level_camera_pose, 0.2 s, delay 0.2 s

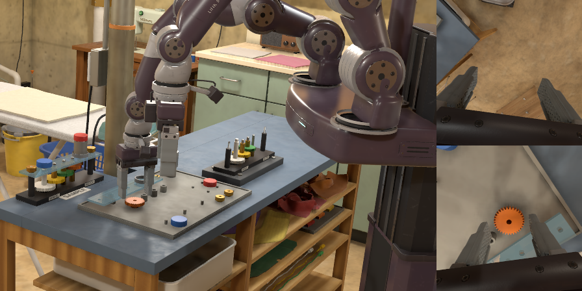R -156 659 1732, 1 100 0, -87 1 -49, 60. L -64 437 1323, 0 100 0, 13 0 -99, 94. Base. Camera 712, 2 29 96, 100 -8 0
R461665683501600500413501451060 L484609581500600500513500401094 B500500500

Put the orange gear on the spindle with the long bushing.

R461670683501600500413501451060
